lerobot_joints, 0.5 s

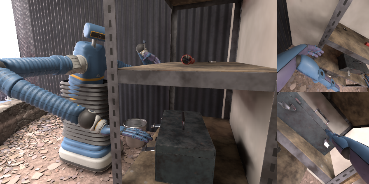R joints -49 94 38 110 -16 -18 105, 728 -587 49, 49 5 -87, 87 9 49, 31, tips 62 121 84, 27 160 111, 4 172 118, -18 163 112. L joints 77 46 -34 142 58 -92 133, 601 92 421, 28 -83 -48, -82 -46 32, 116, tips 15 27 139, 23 -111 142, 6 -111 142, -11 -111 137. Torso joints 123. Camera 1030 -1158 454, -39 90 -20, 92 40 -1
{"right_j1.pos": -48.5, "right_j2.pos": 94.0, "right_j3.pos": 38.1, "right_j4.pos": 109.6, "right_j5.pos": -15.7, "right_j6.pos": -17.8, "right_j7.pos": 105.0, "right_grip.pos": 26, "right_thumb_x.pos": 61.7, "right_thumb_y.pos": 120.6, "right_thumb_z.pos": 83.6, "right_index_x.pos": 27.0, "right_index_y.pos": 160.4, "right_index_z.pos": 110.8, "right_middle_x.pos": 4.3, "right_middle_y.pos": 172.2, "right_middle_z.pos": 117.7, "right_ring_x.pos": -18.0, "right_ring_y.pos": 163.0, "right_ring_z.pos": 111.9, "left_j1.pos": 77.3, "left_j2.pos": 46.1, "left_j3.pos": -33.7, "left_j4.pos": 141.8, "left_j5.pos": 57.5, "left_j6.pos": -91.7, "left_j7.pos": 132.8, "left_grip.pos": 100, "left_thumb_x.pos": 15.1, "left_thumb_y.pos": 26.8, "left_thumb_z.pos": 138.8, "left_index_x.pos": 23.1, "left_index_y.pos": -110.8, "left_index_z.pos": 142.2, "left_middle_x.pos": 6.0, "left_middle_y.pos": -110.8, "left_middle_z.pos": 142.1, "left_ring_x.pos": -10.6, "left_ring_y.pos": -111.5, "left_ring_z.pos": 137.5, "t1.pos": 122.9}

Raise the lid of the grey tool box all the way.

{"right_j1.pos": -47.4, "right_j2.pos": 98.2, "right_j3.pos": 34.6, "right_j4.pos": 107.2, "right_j5.pos": -22.7, "right_j6.pos": -19.0, "right_j7.pos": 115.1, "right_grip.pos": 26, "right_thumb_x.pos": 61.8, "right_thumb_y.pos": 120.6, "right_thumb_z.pos": 83.6, "right_index_x.pos": 27.0, "right_index_y.pos": 160.4, "right_index_z.pos": 110.8, "right_middle_x.pos": 4.5, "right_middle_y.pos": 172.0, "right_middle_z.pos": 117.9, "right_ring_x.pos": -18.0, "right_ring_y.pos": 163.0, "right_ring_z.pos": 111.9, "left_j1.pos": 77.6, "left_j2.pos": 46.1, "left_j3.pos": -33.5, "left_j4.pos": 141.8, "left_j5.pos": 57.7, "left_j6.pos": -91.9, "left_j7.pos": 132.9, "left_grip.pos": 100, "left_thumb_x.pos": 15.1, "left_thumb_y.pos": 26.8, "left_thumb_z.pos": 138.8, "left_index_x.pos": 23.1, "left_index_y.pos": -110.8, "left_index_z.pos": 142.2, "left_middle_x.pos": 6.0, "left_middle_y.pos": -110.8, "left_middle_z.pos": 142.1, "left_ring_x.pos": -10.6, "left_ring_y.pos": -111.5, "left_ring_z.pos": 137.5, "t1.pos": 121.4}
